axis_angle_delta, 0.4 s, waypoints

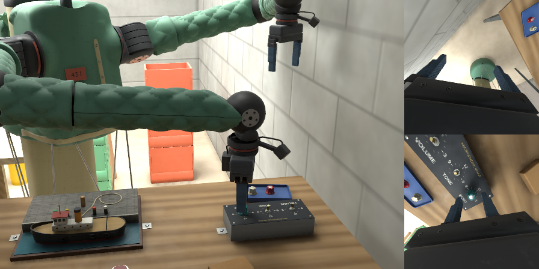R 871 -50 873, 0 0 -100, 59 -81 0, 44. L 652 391 1089, 0 0 -100, 0 -100 0, 110. Camera 1429 -712 1349, -68 65 -34, 70 72 -1

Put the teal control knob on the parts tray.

right position: 0.1 -0.1 -1.0; rotation: 0.30 -0.92 0.24 0.1
left position: 0.0 -0.1 0.0; rotation: 0.69 -0.72 0.05 0.1
